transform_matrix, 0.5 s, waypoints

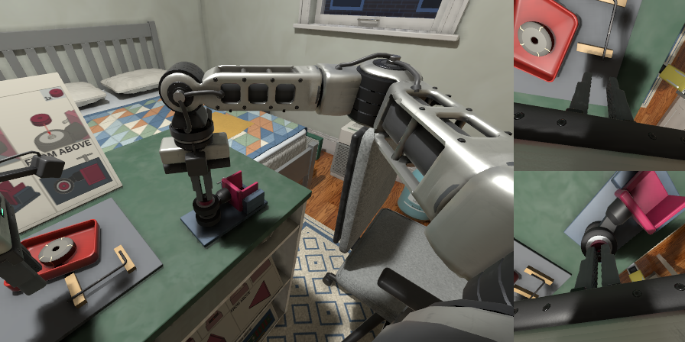R 455 -146 910, 0 0 -100, -37 -93 0, 7. L 418 120 922, 0 0 -100, -98 -20 0, 22. Base. Camera 113 -48 1222, 67 -44 -60, -55 -84 0
right matrix: 0.929 -0.371 -0.004 0.455 -0.371 -0.929 0.004 -0.146 -0.005 -0.002 -1.000 0.910; gripper: 0.007
left matrix: 0.201 -0.980 -0.002 0.418 -0.980 -0.201 0.002 0.120 -0.003 0.002 -1.000 0.922; gripper: 0.022
base: 0.000 0.000 0.000

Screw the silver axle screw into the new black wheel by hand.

right matrix: 0.085 -0.996 -0.002 0.454 -0.996 -0.085 0.004 -0.147 -0.004 0.001 -1.000 0.910; gripper: 0.000
left matrix: 0.201 -0.980 -0.002 0.417 -0.980 -0.201 0.002 0.120 -0.003 0.002 -1.000 0.921
